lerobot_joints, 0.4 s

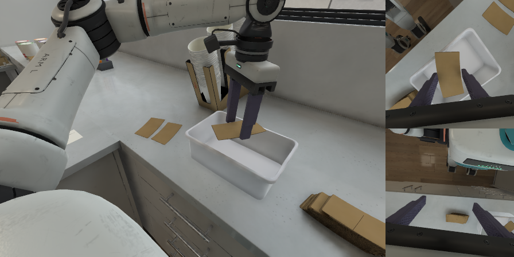R joints 160 32 -105 95 -29 108 -114, 274 -135 358, 0 0 -100, 0 100 0, 128. L joints 121 44 -106 90 112 -97 16, 481 250 149, -1 1 -100, 47 88 1, 65. Torso joints 338. Base. Head 45 36. Camera 132 62 413, 57 57 -58, 71 -71 0
{"right_j1.pos": 159.5, "right_j2.pos": 31.5, "right_j3.pos": -104.8, "right_j4.pos": 95.3, "right_j5.pos": -29.2, "right_j6.pos": 108.0, "right_j7.pos": -114.0, "right_grip.pos": 100, "left_j1.pos": 120.8, "left_j2.pos": 43.6, "left_j3.pos": -106.0, "left_j4.pos": 89.7, "left_j5.pos": 111.8, "left_j6.pos": -96.8, "left_j7.pos": 16.3, "left_grip.pos": 51, "t1.pos": 337.8, "forward.pos": 0.0, "left.pos": 0.0, "turn_left.pos": 0.0, "pan.pos": 45.0, "tilt.pos": 35.7}

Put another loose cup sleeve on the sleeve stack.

{"right_j1.pos": 159.5, "right_j2.pos": 31.6, "right_j3.pos": -104.9, "right_j4.pos": 95.5, "right_j5.pos": -29.2, "right_j6.pos": 107.8, "right_j7.pos": -114.0, "right_grip.pos": 100, "left_j1.pos": 117.1, "left_j2.pos": 27.3, "left_j3.pos": -102.8, "left_j4.pos": 83.7, "left_j5.pos": 113.7, "left_j6.pos": -93.1, "left_j7.pos": 6.4, "left_grip.pos": 48, "t1.pos": 338.5, "forward.pos": 0.0, "left.pos": 0.0, "turn_left.pos": 0.0, "pan.pos": 45.0, "tilt.pos": 35.7}
